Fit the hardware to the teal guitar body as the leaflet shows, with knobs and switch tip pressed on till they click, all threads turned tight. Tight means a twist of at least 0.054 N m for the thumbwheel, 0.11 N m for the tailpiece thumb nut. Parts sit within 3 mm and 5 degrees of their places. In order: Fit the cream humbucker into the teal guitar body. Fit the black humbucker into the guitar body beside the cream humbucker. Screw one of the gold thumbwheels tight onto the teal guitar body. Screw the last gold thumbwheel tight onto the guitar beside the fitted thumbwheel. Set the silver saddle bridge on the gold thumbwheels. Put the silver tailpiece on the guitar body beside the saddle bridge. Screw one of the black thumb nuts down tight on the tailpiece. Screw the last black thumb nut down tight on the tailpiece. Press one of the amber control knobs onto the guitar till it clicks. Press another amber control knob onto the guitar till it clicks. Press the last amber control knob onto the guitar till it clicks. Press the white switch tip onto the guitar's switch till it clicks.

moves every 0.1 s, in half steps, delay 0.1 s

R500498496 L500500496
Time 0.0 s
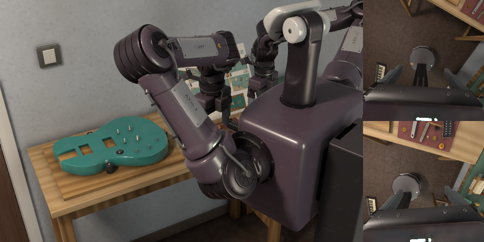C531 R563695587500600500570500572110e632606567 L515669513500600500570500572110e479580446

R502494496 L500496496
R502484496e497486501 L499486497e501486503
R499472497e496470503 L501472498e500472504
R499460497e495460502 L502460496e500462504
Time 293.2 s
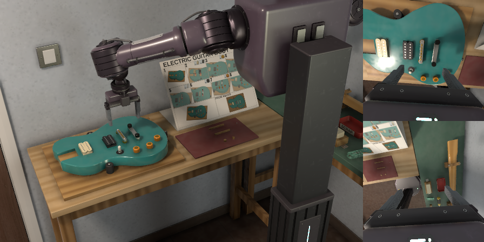C531 R622658667500600500593500537110e677570620 L438718612500600500589500545101e445624542

done
